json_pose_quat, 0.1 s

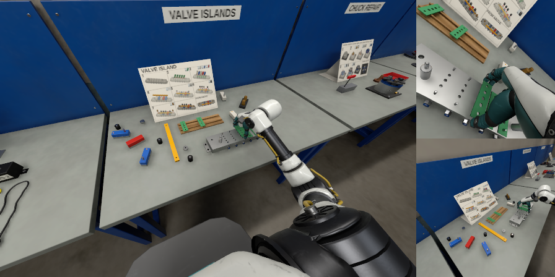R 495 -403 60, 1 0 -100, 100 -1 1, 80, tips 15 -1 125, 24 94 126, 6 94 126, -10 42 56, -22 42 51. Base. Head -23 46. Camera 87 -37 571, 61 -27 -74, -39 -92 1
{"arm": {"position": [0.495, -0.403, 0.060], "rotation": [0.003, 0.711, 0.703, 0.003], "gripper": 0.080, "thumb": [0.015, -0.001, 0.125], "index": [0.024, 0.094, 0.126], "middle": [0.006, 0.094, 0.126], "ring": [-0.010, 0.042, 0.056], "little": [-0.022, 0.042, 0.051]}, "base": [0.000, 0.000, 0.000], "head": [-0.402, 0.795]}

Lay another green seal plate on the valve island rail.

{"arm": {"position": [0.495, -0.403, 0.057], "gripper": 0.065, "thumb": [0.015, 0.009, 0.126], "index": [0.024, 0.088, 0.127], "middle": [0.006, 0.089, 0.125], "little": [-0.021, 0.042, 0.051]}}
